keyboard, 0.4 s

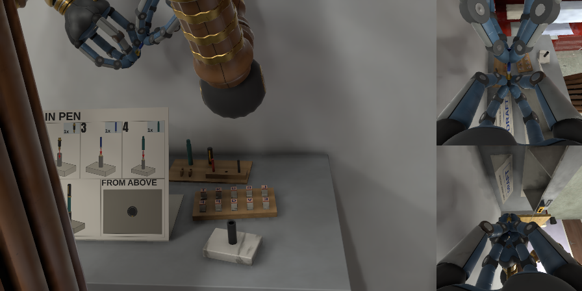R -188 272 1147, -63 77 12, -66 -45 -60, 0, tips 0 -10 178, 10 0 179, 0 10 179, -10 0 179. L -240 326 1157, 70 71 -13, 36 -50 -78, 11, tips 0 17 177, 17 -2 176, 0 -14 175, -14 0 175. Base. Camera 674, -3 45 89, 100 7 0

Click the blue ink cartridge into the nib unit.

R> a4 f4 w1 k1 l1 x1 L> x11
